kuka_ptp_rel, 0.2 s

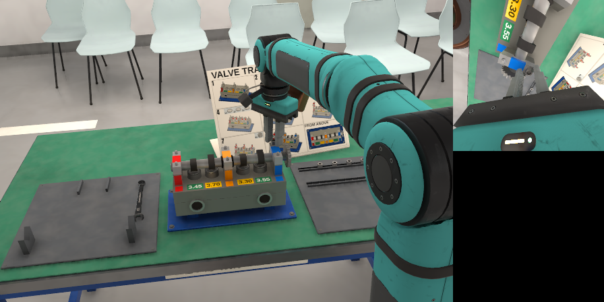R joints -13 0 100 0 80 59, 647 131 957, 0 0 -100, 72 69 0, 22. Camera -269 224 1500, 85 3 -53, 0 -100 -5

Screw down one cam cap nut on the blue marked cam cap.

PTP_REL {A1 0.04, A2 0.06, A3 -0.05, A4 0.12, A5 0.04, A6 -1.77}
GRIP(0.4)
